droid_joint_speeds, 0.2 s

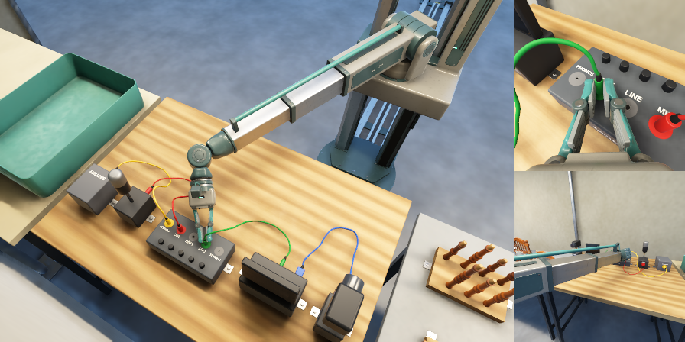R joints 28 83 182 182 65 -63 96, 945 -260 71, 74 52 -42, 57 -82 -1, 10. Torso joints 591. Base. Camera 1201 61 954, -49 -28 -83, -49 87 -1

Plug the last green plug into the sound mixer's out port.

[0.00, 0.00, 0.000, 0.000, 0.00, 0.00, 0.00, 0.73, 0.000, 0.000, 0.000, 0.00]
